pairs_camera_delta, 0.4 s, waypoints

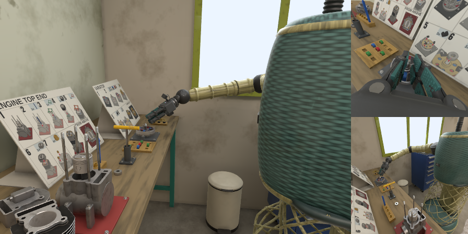R -137 7 1263, -78 54 -30, -43 -14 89, 15. Base. Camera 422, 2 -97 -24

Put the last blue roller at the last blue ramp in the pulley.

position x=-12 y=-4 z=-55 rotation rx=+3.4 ry=-14.1 rz=-5.4 grip=+9 | base forward=+0 left=+0 turn_left=+0.0
